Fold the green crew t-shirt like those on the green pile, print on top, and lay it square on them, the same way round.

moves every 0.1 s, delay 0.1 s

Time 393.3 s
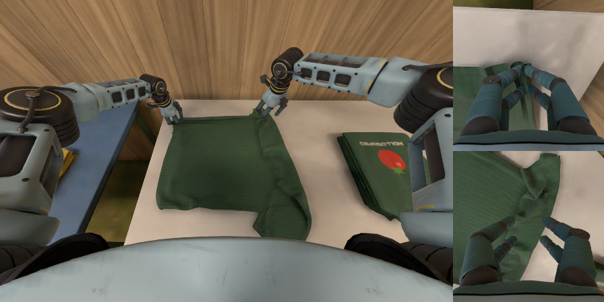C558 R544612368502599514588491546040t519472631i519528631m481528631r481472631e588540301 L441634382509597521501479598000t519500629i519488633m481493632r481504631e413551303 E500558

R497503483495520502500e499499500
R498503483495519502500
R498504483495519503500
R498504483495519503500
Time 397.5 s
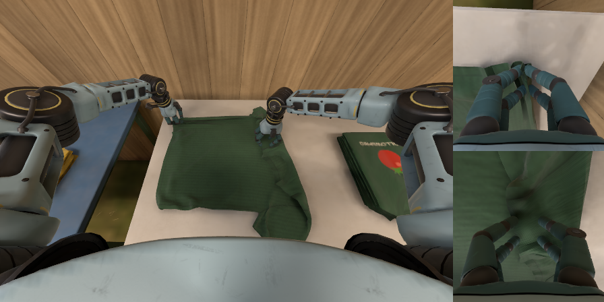C558 R544637352500600500600500498030t519477631i519523631m481523631r481477631e590548300 L441634382509597521501479598000t519500629i519488633m481493632r481504631e413551303 E500558

R500499498501500500500t500505500i500496500m500496500r500504500
R500500498
Rt500505500i500496500m500496500r500504500
Rt500505500i500496500m500496500r500504500
Rt500505500i500496500m500496500r500504500
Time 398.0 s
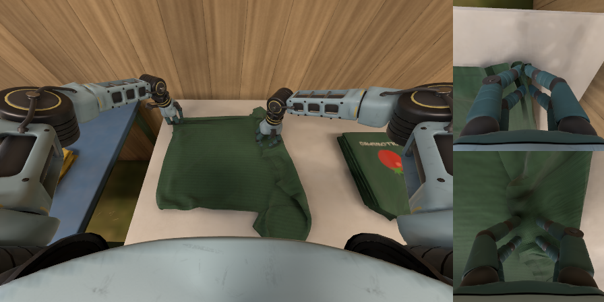C558 R544637352500600500600500498021t519482631i519519631m481519631r481481631e591548300 L441634382509597521501479598000t519500629i519488633m481493632r481504631e413551303 E500558

Rt500505500i500496500m500496500r500504500
Rt500505500i500496500m500496500r500504500
Rt500505500i500496500m500496500r500504500
Rt500505500i500495500m500496500r500504500
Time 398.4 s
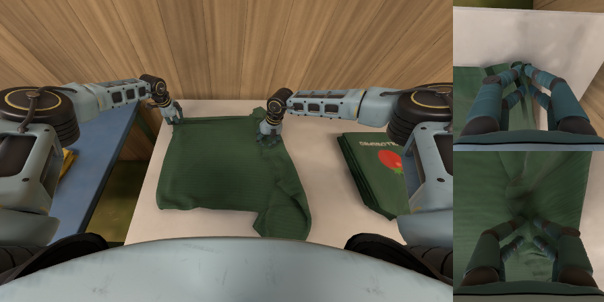C558 R544637352500600500600500498011t519488631i519515631m481515631r481485631e591548300 L441634382509597521501479598000t519500629i519488633m481493632r481504631e413551303 E500558

Rt500505500m500496500r500504500
Rt500505500i500495500m500496500r500504500
Rt500505500i500495500m500496500r500504500
Rt500505500i500495500m500501500r500499500
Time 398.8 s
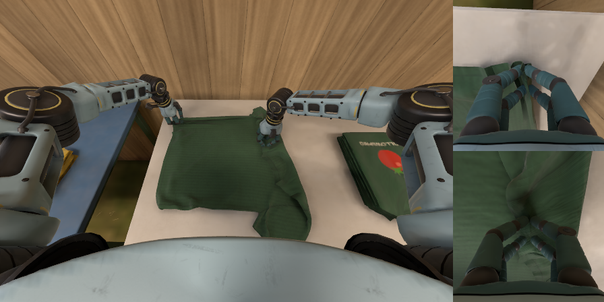C558 R544637352500600500600500498000t519493631i519510631m481511631r481489631e591548300 L441634382509597521501479598000t519500629i519488633m481493632r481504631e413551303 E500558

Rt500506500i500495500m500501500
Ri500494499r500498500
Ri500493499m500501500
Ri500492498
Ri500491498
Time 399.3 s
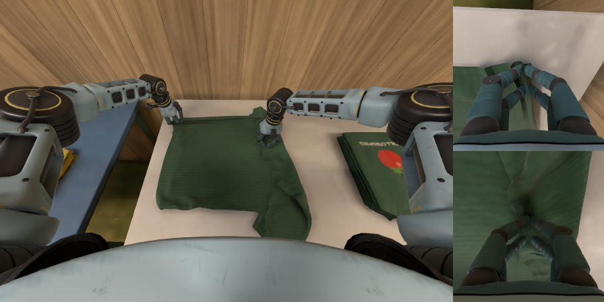C558 R544637352500600500600500498000t519496633i519509633m481511631r481489631e591548300 L441634382509597521501479598000t519500629i519488633m481493632r481504631e413551303 E500558

Rt500514492i500480489m500484493r500516493
Rt500525484i500465476m500469481r500531481
Rt500532475i500456461m500461469r500539469
Rt500531477i500457462m500465472r500534472
Rm500466472
R501498499
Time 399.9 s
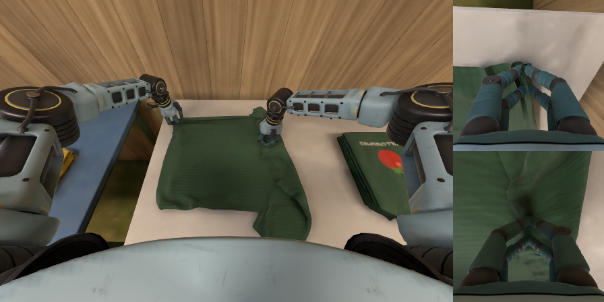C558 R544637352500600500600500498000t519499631i519507633m481505628r481495628e591548300 L441634382509597521501479598000t519500629i519488633m481493632r481504631e413551303 E500558

R502494499
R504489500
R505486500
R506485500
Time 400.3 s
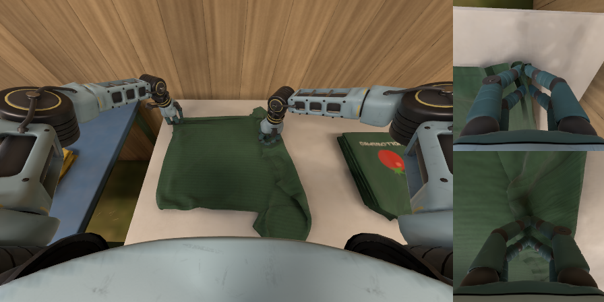C558 R545635352500600501600500498000t519499631i519507633m481505628r481495628e591547300 L441634382509597520501479598000t519500629i519488633m481493632r481504631e413551303 E500558

R506484500
R506485500
R504489500t499523483i500461469m500470478r500529478
hold
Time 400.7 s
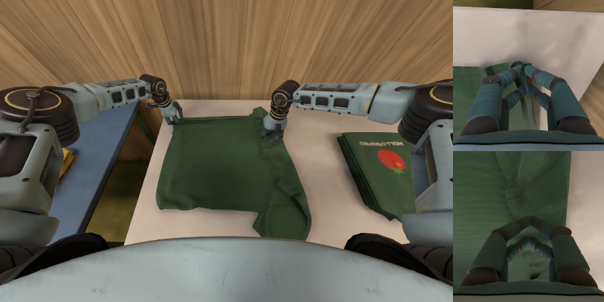C558 R546630352500600501600500498000t519499631i519507633m481505628r481495628e593545299 L441634382509597521501479598000t519500629i519488633m481493632r481504631e413551303 E500558

Rt500524482i500460467m500469477r500531477
Rt500522484i500463471m500472480r500528480
Rt500516489i500471480m500480487r500520487
Rt500510493i500480487m500489493r500511493
R500499501t500506495i500485490m500493495r500507495
R499498506499500500500t500491499i500503497m500508500r500492500
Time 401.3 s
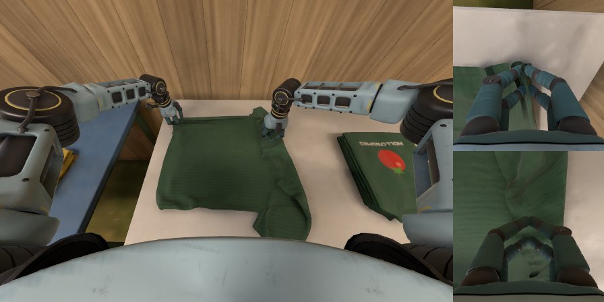C558 R547629352500600500600500498000t519496630i519506631m481506628r481495628e594544298 L441634382509597521501479598000t519500629i519488633m481493632r481504631e413551303 E500558

R497498511t500474501i500524501m500525503r500475503
R496498513t500472501i500531501m500530503r500470503
R496499514t500477501m500524502r500476502
R497498514t500489500i500514500m500512500r500488500
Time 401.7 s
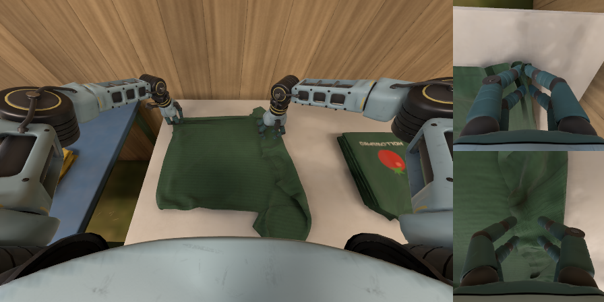C558 R546629356500600499600500498039t519471631i519527632m481528631r481472631e591545300 L441634382509597521501479598000t519500629i519488633m481493632r481504631e413551303 E500558

R497498514t500497500m500504500r500496500
R497498514i500501500
R497498514i500499500
R497498515t500501500m500499500r500501500
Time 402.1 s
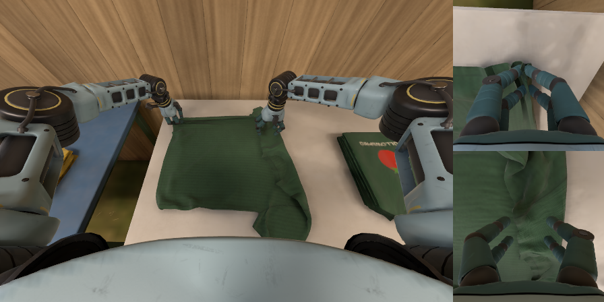C558 R545629361500600499600500498054t519465631i519535631m481535631r481465631e587547302 L441634382509597521501479598000t519500629i519488633m481493632r481504631e413551303 E500558

R497498515
R497498515
R497498514t500501500i500499500
R497498514m500499500r500501500
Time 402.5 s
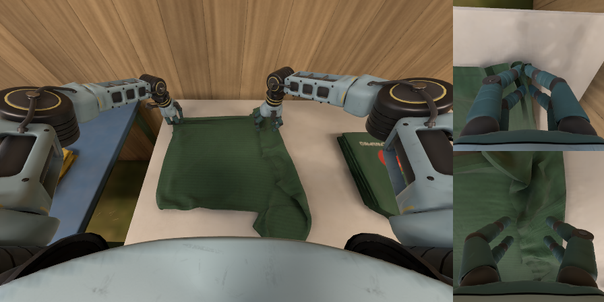C558 R544628366500600499600500498052t519466631i519534631m481534631r481466631e582548304 L441634382509597521501479598000t519500629i519488633m481493632r481504631e413551303 E500558

R497498511t500501500i500499500
hold
hold
hold
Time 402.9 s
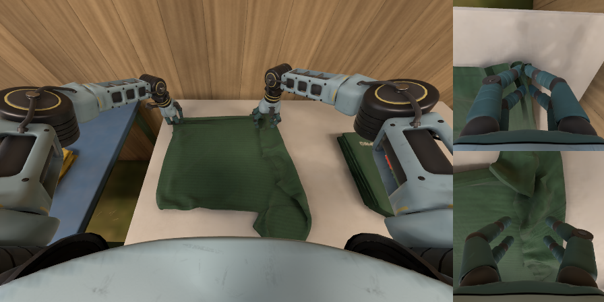C559 R543628370500600499600500498051t519466631i519534631m481534631r481466631e578550305 L441634382509597521501479598000t519500629i519488633m481493632r481504631e413551303 E500558

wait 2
R500504498
R500508498
R500512497
R500513497
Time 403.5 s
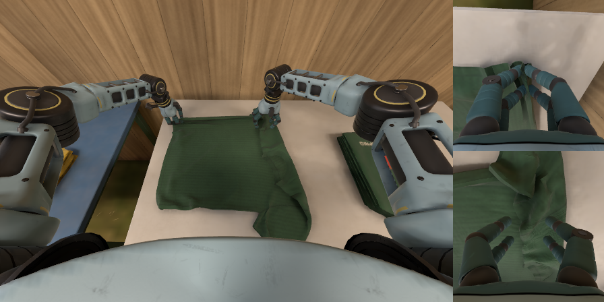C558 R543629370500600499600500498051t519467631i519534631m481534631r481466631e577550305 L441634382509597521501479598000t519500629i519488633m481493632r481504631e413551303 E500558

R500513497
R500512497501500500500
R500512496
R499512496
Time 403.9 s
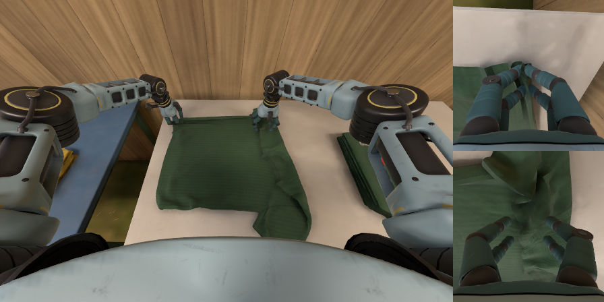C558 R543633370500600499600500498051t519467631i519534631m481534631r481466631e577553305 L441634382509597521501479598000t519500629i519488633m481493632r481504631e413551303 E500558

hold
R500504498
hold
hold
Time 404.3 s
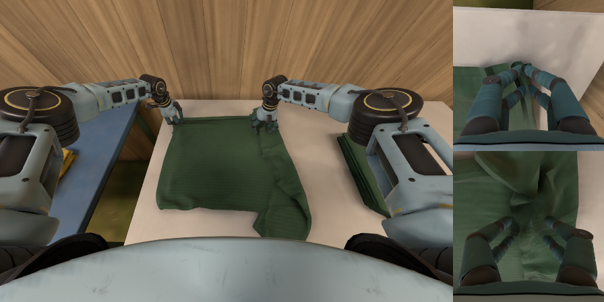C558 R542637369500600500600500498051t519467631i519534631m481534631r481466631e577554305 L441634382509597521501479598000t519500629i519488633m481493632r481504631e413551303 E500558

hold
R500499499t500505500i500495500m500495500r500505500
hold
Rt500505500i500495500m500495500r500505500
Rt500505500i500495500m500495500r500505500
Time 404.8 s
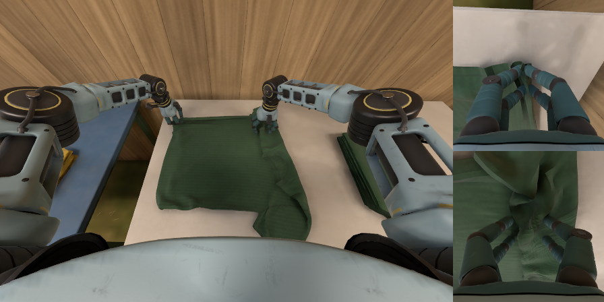C558 R543637369500600500600500498045t519470631i519531631m481531631r481469631e577554305 L441634382509597521501479598000t519500629i519488633m481493632r481504631e413551303 E500558

Rt500505500i500494500m500495500r500505500
Rt500505500i500494500m500495500r500505500
Rt500505500i500494500m500495500r500505500
Rt500505500i500494500m500495500r500505500
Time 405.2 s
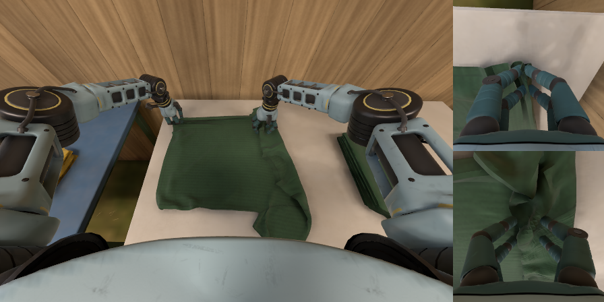C558 R543637369500600500600500498033t519476631i519525631m481526631r481475631e576554305 L441634382509597521501479598000t519500629i519488633m481493632r481504631e413551303 E500558

Rt500505500i500494500m500495500r500505500
Rt500505500i500494500m500495500r500505500
Rt500505500i500494500m500495500r500505500
Rt500505500i500494500m500495500r500505500
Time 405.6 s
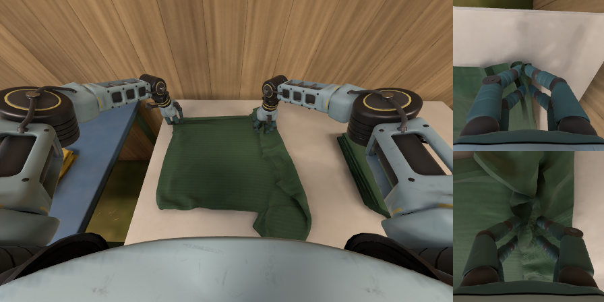C558 R543637369500600500600500498021t519482631i519519631m481520631r481480631e576554305 L441634382509597521501479598000t519500629i519488633m481493632r481504631e413551303 E500558

Rt500505500i500494500m500495500r500505500
Rt500505500i500494500m500495500r500505500
Rt500505500i500494499m500495500r500505500
Rt500505500i500494499m500495500r500505500
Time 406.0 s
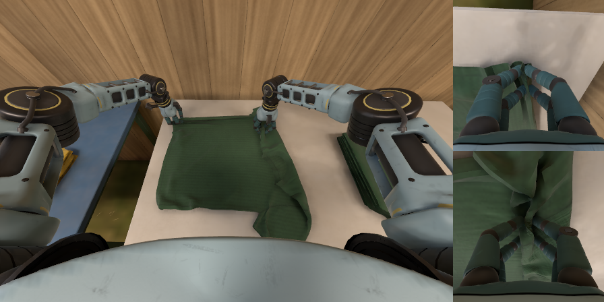C558 R543637369500600500600500498009t519488631i519513632m481515631r481486631e576554305 L441634382509597521501479598000t519500629i519488633m481493632r481504631e413551303 E500558

Rt500505500i500494500m500495500r500505500
Rt500505500i500495500m500495500r500505500
Rt500506500i500494500m500495500r500505500
Rt500506499i500492499m500495500r500505500
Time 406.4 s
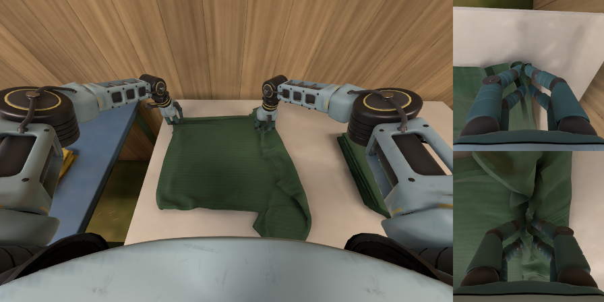C558 R543637369500600500600500498001t519492632i519509632m481509631r481491631e576554305 L441634382509597521501479598000t519500629i519488633m481493632r481504631e413551303 E500558

Rt500504499i500496499m500494500r500506500
Rt500502498m500493499r500507499
Rm500492499r500508499
Rt500515493i500477489m500480489r500520489
Rt500526485i500463475m500465475r500535475
Rt500533477i500454460m500456460r500544460
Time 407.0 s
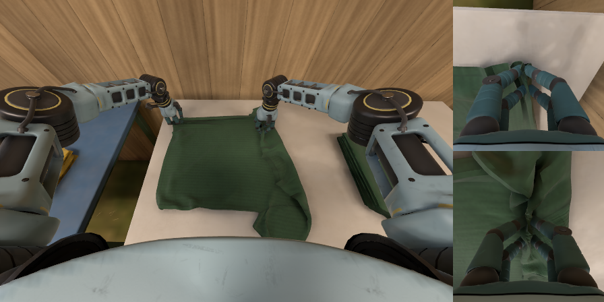C558 R543637369500600500600500498000t519493632i519508633m481508634r481492634e576554305 L441634382509597521501479598000t519500629i519488633m481493632r481504631e413551303 E500558

Rm500456461
R500500498r500543461
Ri500455461
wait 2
R502495498
R504490497
R506487497
R507485497
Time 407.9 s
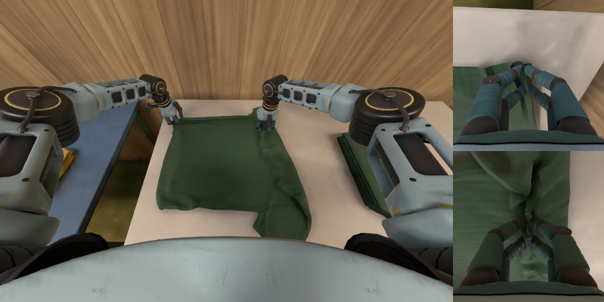C559 R543636369500600500600500498000t519493632i519508633m481507633r481493633e577553305 L441634382509597520501479598000t519500629i519488633m481493632r481504631e413551303 E500558

R507486497
R507486497
R507486497
R507485497
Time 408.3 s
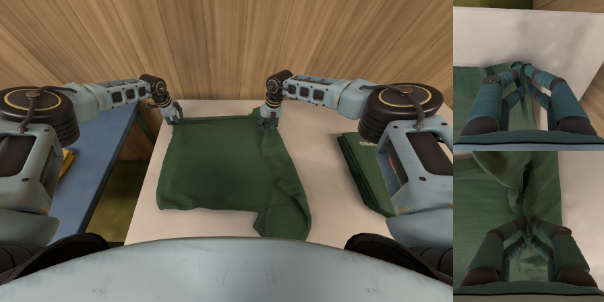C558 R545631368500600500600500498000t519493632i519508633m481507633r481493633e581551304 L441634382509597521501479598000t519500629i519488633m481493632r481504631e413551303 E500558

R507485497
R506486498
R504490498
hold
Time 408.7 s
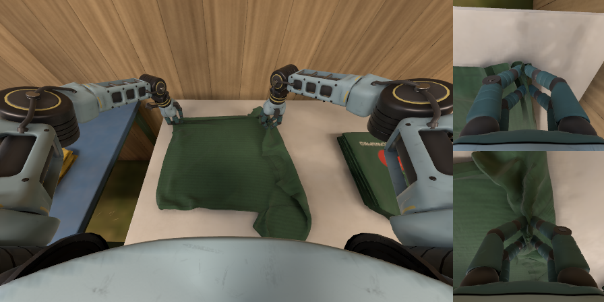C558 R547626368500600500600500498000t519493632i519508633m481507633r481493633e583548303 L441634382509597521501479598000t519500629i519488633m481493632r481504631e413551303 E500558

hold
hold
hold
R504491499
R508483500
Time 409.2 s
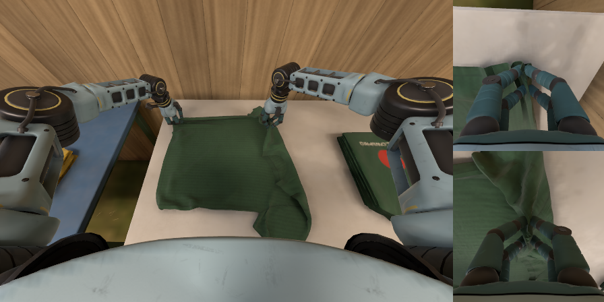C558 R548625368500600500600500498000t519493632i519508633m481507633r481493633e584547303 L441634382509597521501479598000t519500629i519488633m481493632r481504631e413551303 E500558

R511476500
R511474500
R511474500e504487497
R511474501
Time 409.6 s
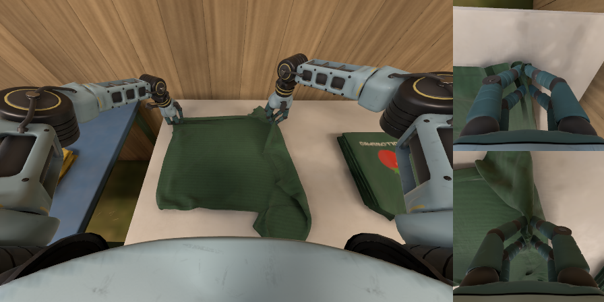C558 R551618368500600500600500498000t519493632i519508633m481507633r481493633e586545302 L441634382509597521501479598000t519500629i519488633m481493632r481504631e413551303 E500558

R512475501500500501500
R513475500500500502500
R515477500500500505500
R519479500500500507500
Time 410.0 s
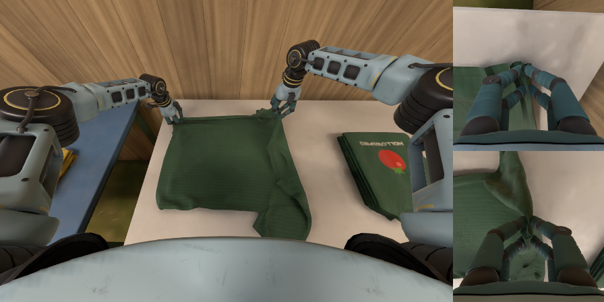C558 R555609369499600500600501498000t519493632i519508633m481507633r481493633e589540301 L441634382509597520501479598000t519500629i519488633m481493632r481504631e413551303 E500558

R521481501500500509500
R522482501500500510500
R522485501500500511500
R523488501500500511500
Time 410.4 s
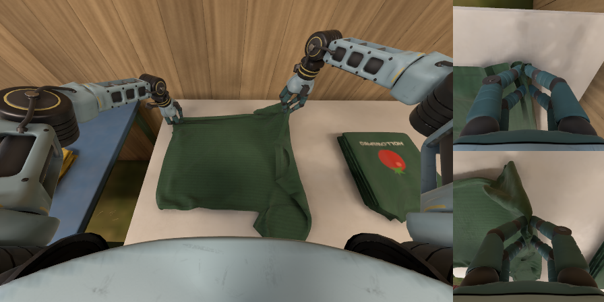C558 R562603370488599500599512498000t519493632i519508633m481507633r481493633e594539298 L441634382509597521501479598000t519500629i519488633m481493632r481504631e413551303 E500558

R525495501500500512500
R526502502500500512500
R526507502500500512500r500543462
R525509501501500512500
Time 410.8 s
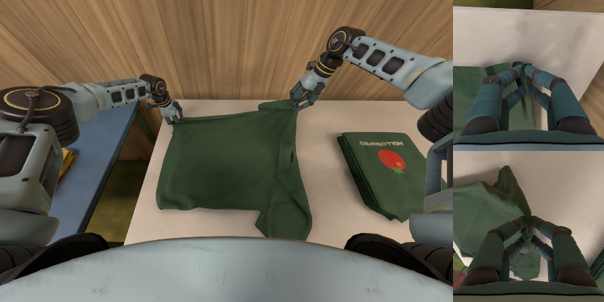C558 R570602370475597500597525499000t519493632i519508633m481507633r481493633e598541295 L441634382509597521501479598000t519500629i519488633m481493632r481504631e413551303 E500558

R518506500
R510503499501500505500
hold
hold
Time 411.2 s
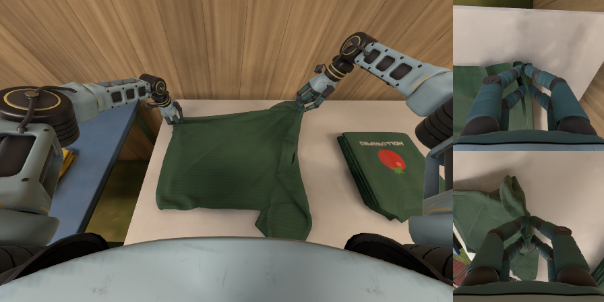C558 R575604371465594501594535499000t519493632i519508633m481507633r481493633e600545294 L441634382509597521501479598000t519500629i519488633m481493632r481504631e413551303 E500558

hold
hold
hold
hold
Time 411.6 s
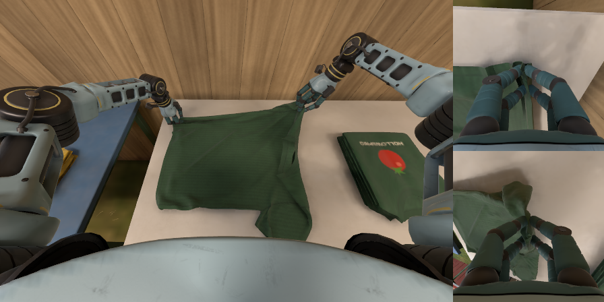C558 R575604371465594501594535499000t519493632i519508633m481507633r481493633e600545294 L441634382509597521501479598000t519500629i519488633m481493632r481504631e413551303 E500558

R498498499
hold
hold
hold
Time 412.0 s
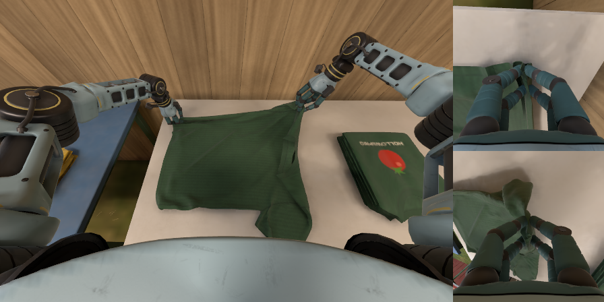C558 R575604371466594501594534499000t519493632i519508633m481507633r481493633e600545294 L441634382509597521501479598000t519500629i519488633m481493632r481504631e413551303 E500558

R500499498
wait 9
R504508500500500503500
R508516502500500506500
R511524503500501509500
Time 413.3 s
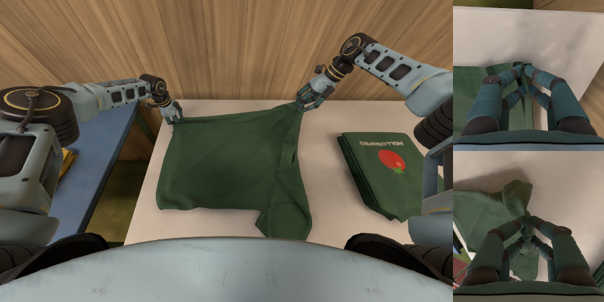C558 R576605371464593501593536499000t519493632i519508633m481507633r481493633e600545294 L441634382509597521501479598000t519500629i519488633m481493632r481504631e413551303 E500558

R512525503500501510500
R512526503500500510500
R511525503500500509500
R509526502501500508500
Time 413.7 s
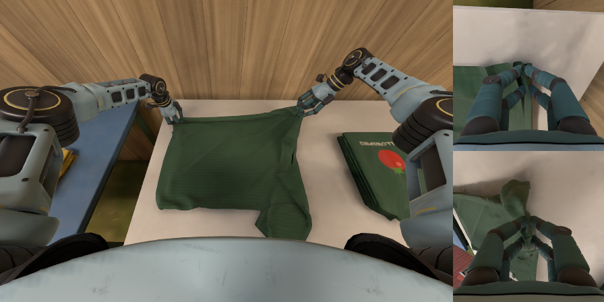C558 R579614373454589500589546498000t519493632i519508633m481507633r481493633e597552296 L441634382509597521501479598000t519500629i519488633m481493632r481504631e413551303 E500558

R505525498501500506500e460524516
R502518496m500457462e469517511
hold
R500502496500501500500
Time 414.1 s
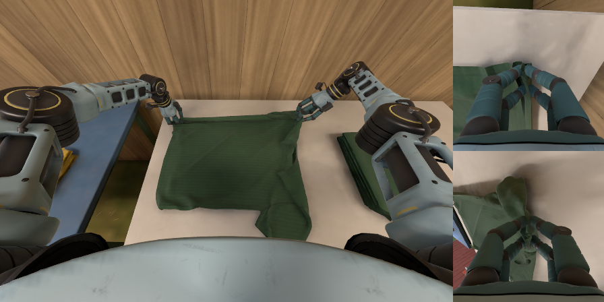C559 R581622373447585501585553499000t519493632i519508633m481507633r481493633e585560301 L441634382509597521501479598000t519500629i519488633m481493632r481504631e413551303 E500558

R500499496
hold
hold
hold
R499502498503501497500
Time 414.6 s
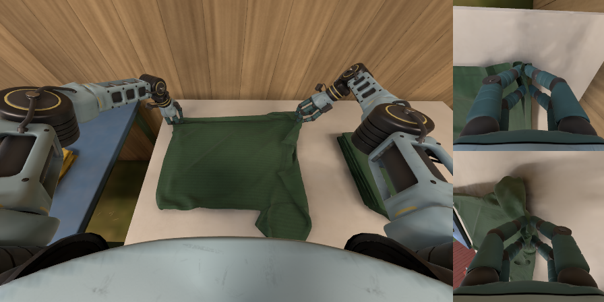C558 R582622373447585501585553498000t519493632i519508633m481507633r481493633e584560302 L441634382509597521501479598000t519500629i519488633m481493632r481504631e413551303 E500558

R499506497505501494500
R500510496507502492500
R500511495509502492500
R500512497509503491500
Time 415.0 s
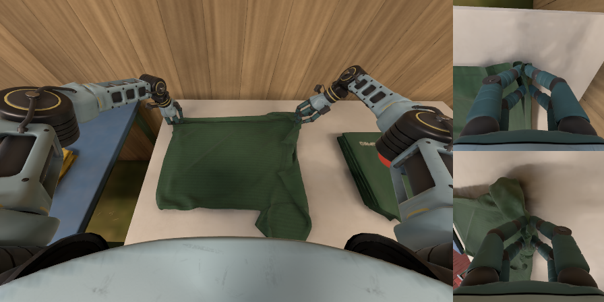C558 R582625373453588506588547500000t519493632i519508633m481507633r481493633e595560296 L441634382509597521501479598000t519500629i519488633m481493632r481504631e413551303 E500558

R500512498510503491500
R500512498509503491500
R501512498509502491500
R501513498509502490500
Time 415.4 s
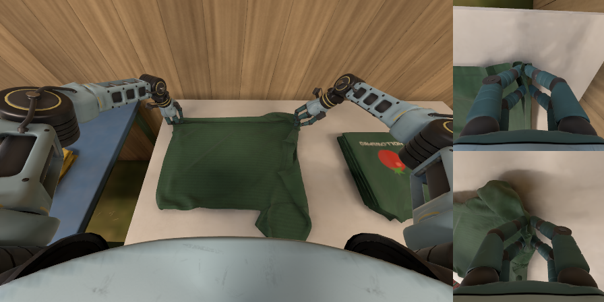C558 R582629373463592517593537501000t519493632i519508633m481507633r481493633e604559290 L441634382509597520501479598000t519500629i519488633m481493632r481504631e413551303 E500558

R501513499509502490500
R500509499507502493500
hold
R499501498
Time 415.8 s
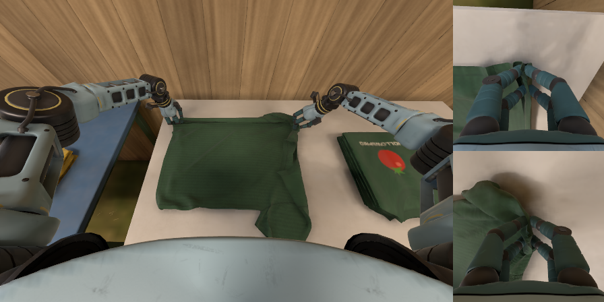C558 R583633374473593526596527502000t519493632i519508633m481507633r481493633e607559287 L441634382509597521501479598000t519500629i519488633m481493632r481504631e413551303 E500558

hold
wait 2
Rt499531479i500456463m500458464r500542464
Rt499516489i500472480m500474480r500527480
Rt500492498i500503496m500504496r500496496
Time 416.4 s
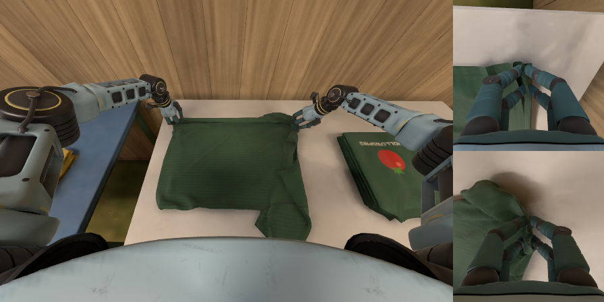C558 R583633374474593527596527502000t519493632i519508633m481507633r481493633e608559286 L441634382509597521501479598000t519500629i519488633m481493632r481504631e413551303 E500558

Rt500477500i500522499m500522499r500478499
Rt500475500i500526499m500525499r500474499
Rm500522501r500478501
Rt500494500i500510500m500509500r500490500
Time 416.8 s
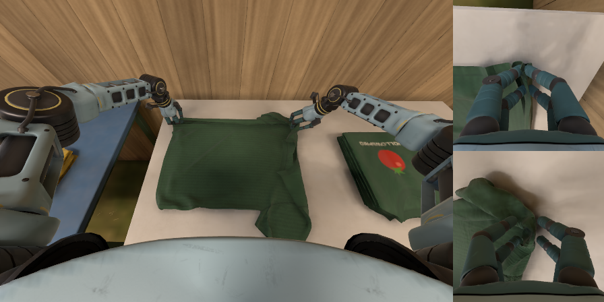C558 R583633374474593527596527502038t519472631i519526631m481526631r481474631e608559286 L441634382509597521501479598000t519500629i519488633m481493632r481504631e413551303 E500558

Ri500502500r500498500
hold
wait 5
R500495498
R502484495
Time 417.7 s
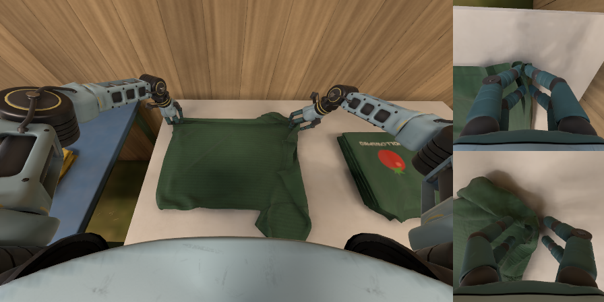C558 R583633374474593527596527502046t519469631i519531631m481531631r481469631e608559286 L441634382509597521501479598000t519500629i519488633m481493632r481504631e413551303 E500558

R504472492
R504465489500500499500
R501466485498500498500
R492473479496500495500
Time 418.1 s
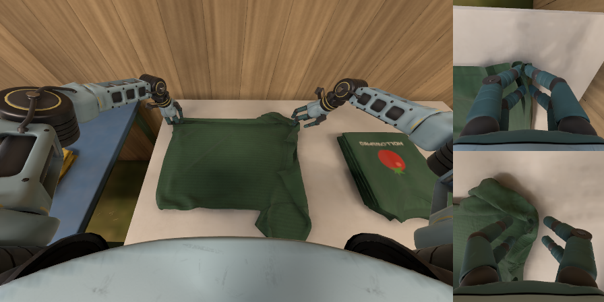C558 R584625371474593527596526502045t519469631i519531631m481531631r481469631e611556283 L441634382509597520501479598000t519500629i519488633m481493632r481504631e413551303 E500558

R484480473493500493500
R478485469492500492500
R477486468491500492500
R476486467491500492500
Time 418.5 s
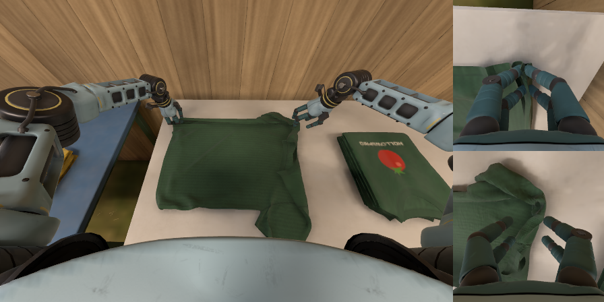C558 R579618363481596520598519500045t519469631i519531631m481531631r481469631e614551280 L441634382509597520501479598000t519500629i519488633m481493632r481504631e413551303 E500558

R477488467491500492500
R477491466492500492500
R478495466493500494500
R478498464494500495500e500494500 Le502502501
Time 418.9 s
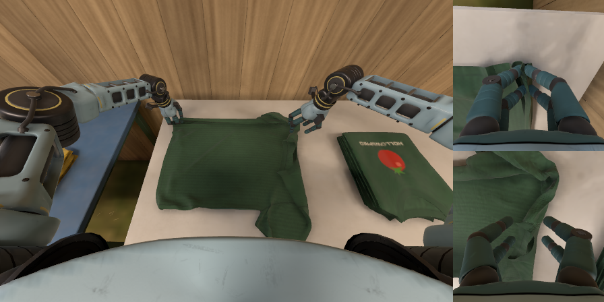C558 R572615352491599512600509499045t519469631i519531631m481531631r481469631e615549279 L441634382509597520501479598000t519500629i519488633m481493632r481504631e413551303 E500558

R479500464494500495500
R478501464494500495500
R478502464494500496500
R478502464495500496500
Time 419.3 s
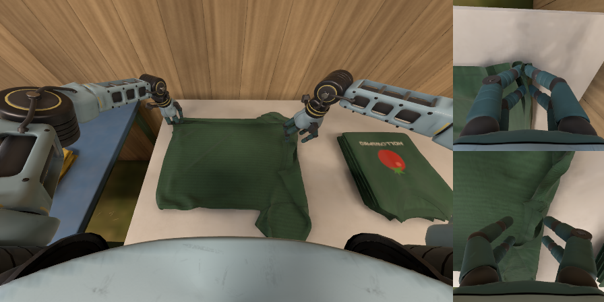C558 R565615340497600505600503498045t519469631i519531631m481531631r481469631e615547279 L441634382509597520501479598000t519500629i519488633m481493632r481504631e413551303 E500558

R481502467495500496500
R487501477
hold
hold
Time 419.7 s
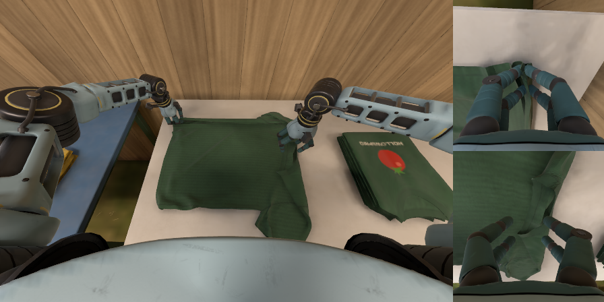C558 R559615331501600501600499498045t519469631i519531631m481531631r481469631e615547279 L441634382509597521501479598000t519500629i519488633m481493632r481504631e413551303 E500558

hold
hold
hold
R500501497500492500500t500505500i500495500m500495500r500505500
R500503495500484500500
